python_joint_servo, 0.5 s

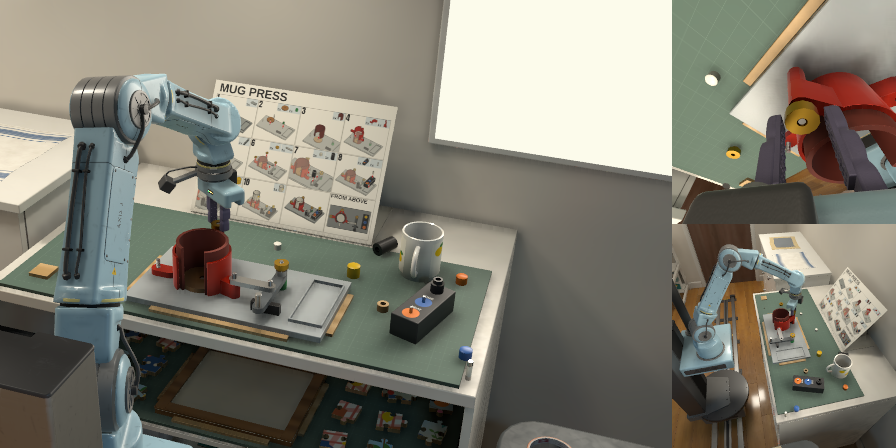R joints -18 28 -23 93 -8 72 8, 579 22 980, 0 0 -100, -59 -81 0, 32. Torso joints 442. Base. Camera -823 -572 1762, 86 22 -46, 27 -96 5
arm.servo_j([-0.319, 0.497, -0.400, 1.616, -0.134, 1.262, 0.134])
arm.gripper.move(0.032)
torso.move(0.442)
base.move(0.000, 0.000, 0.000)

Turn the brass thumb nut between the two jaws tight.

arm.servo_j([-0.171, 0.442, -0.170, 1.673, -0.251, 1.218, -0.773])
arm.gripper.move(0.035)
